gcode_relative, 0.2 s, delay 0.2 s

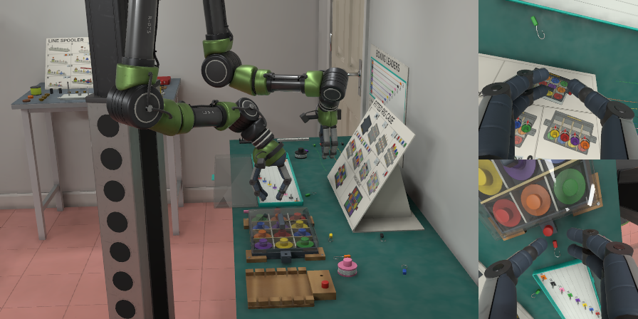R 295 -12 77, 3 0 -100, -100 0 -3, 25, tips 0 -23 147, 12 19 147, -12 19 146. L 417 251 122, 0 0 -100, -36 93 0, 23, tips 0 21 145, 12 -20 147, -12 -20 146. Base. Camera 611 -1600 721, -23 92 -32, 97 24 -3

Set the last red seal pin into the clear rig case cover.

T1 G91 G1 X0.0 Y0.0 Z0.0 A0.0 B0.0 C0.0 S23.0
